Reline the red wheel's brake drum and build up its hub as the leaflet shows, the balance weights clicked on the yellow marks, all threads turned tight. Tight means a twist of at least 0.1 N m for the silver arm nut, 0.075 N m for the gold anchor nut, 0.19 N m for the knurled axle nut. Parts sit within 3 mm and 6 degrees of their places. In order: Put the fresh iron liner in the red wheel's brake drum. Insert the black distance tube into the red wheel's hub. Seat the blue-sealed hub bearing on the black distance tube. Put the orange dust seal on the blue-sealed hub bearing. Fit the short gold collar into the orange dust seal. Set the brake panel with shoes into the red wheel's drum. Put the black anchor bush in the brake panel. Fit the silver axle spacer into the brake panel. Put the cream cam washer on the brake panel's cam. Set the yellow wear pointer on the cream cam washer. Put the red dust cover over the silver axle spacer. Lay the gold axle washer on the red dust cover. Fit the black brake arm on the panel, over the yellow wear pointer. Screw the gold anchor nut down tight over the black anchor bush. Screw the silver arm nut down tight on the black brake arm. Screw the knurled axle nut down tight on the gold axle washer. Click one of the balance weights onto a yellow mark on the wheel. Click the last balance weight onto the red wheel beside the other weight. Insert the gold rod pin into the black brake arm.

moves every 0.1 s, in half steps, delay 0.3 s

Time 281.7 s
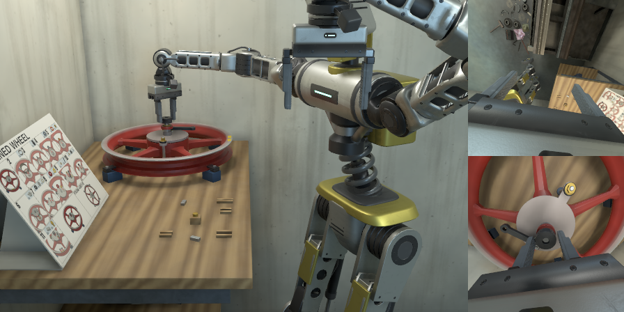C519 R440616684500600500432500426046e512566678 L538550452500600500400500506110e602529447

R500500500500500500460
R500500500500500500490
R500500500500526500490
R500500500500570500490
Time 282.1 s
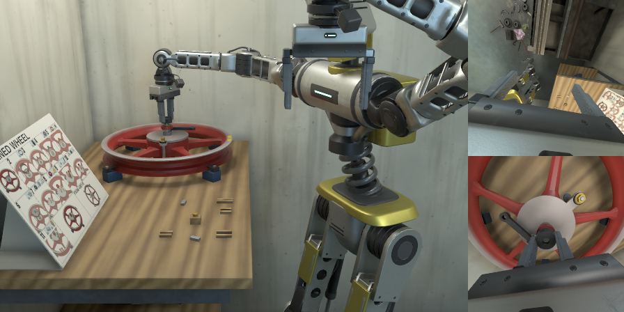C519 R440616684500600500447500415035e512566678 L538550452500600500400500506110e602529447

R500500500500602500500
R500500500500610500500
R500500500500610500500
R500500500500612500500
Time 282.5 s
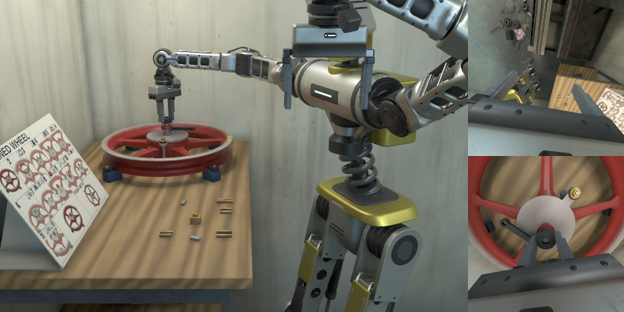C519 R440616684500600500435500424035e512566678 L538550452500600500400500506110e602529447

R500500500500612500500
R500500500500610500500
R500500500500610500500
R500500500500612500500
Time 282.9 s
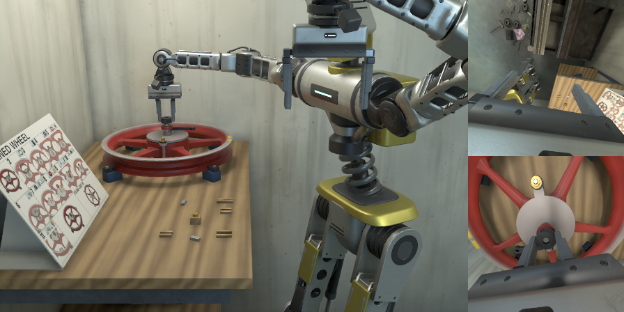C519 R440616684500600500400500508035e512566678 L538550452500600500400500506110e602529447

R500500500500612500500
R500500500500612500500
R498500499500612500500
R498500499500610500500
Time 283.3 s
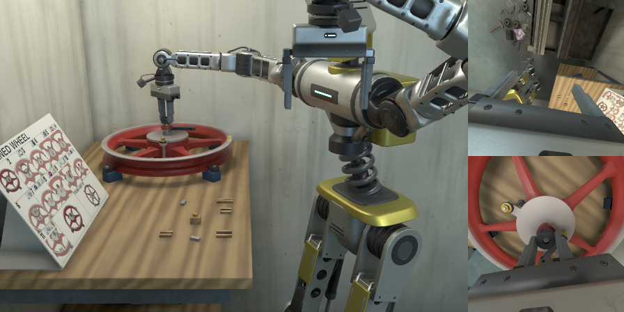C519 R440616684500600500431500573035e512566678 L538550452500600500400500506110e602529447

R500500500500610500500
R500500500500612500500
R500500500500612500500
R500500500500612500500
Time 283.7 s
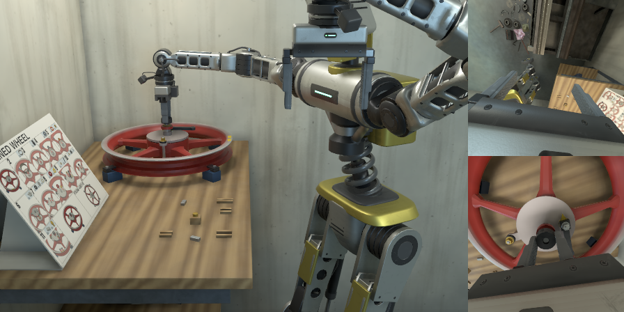C519 R440616684500600500509500600035e512566678 L538550452500600500400500506110e602529447

R500500500500612500500
R500500500500610500500
R500500500500610500500
R500500500500612500500
